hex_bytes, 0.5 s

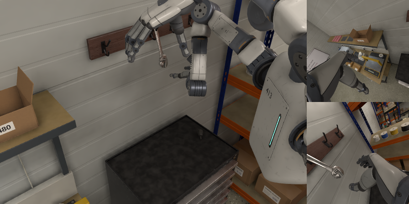R 112 593 1018, -61 34 71, 77 4 64, 71, tips 15 4 125, 21 90 126, 3 90 125, -12 90 122, -28 92 108. L 11 267 546, 0 100 0, 100 0 2, 96, tips 15 12 123, 21 -106 124, 4 -106 125, -13 -107 122, -28 -104 102. Camera 1086, 0 59 80, 100 0 0

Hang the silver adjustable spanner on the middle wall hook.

7F28017F78008008004238008008008008008008008008008008008008008008007FF800800800800800000800800800800800800800800800800800800800800800
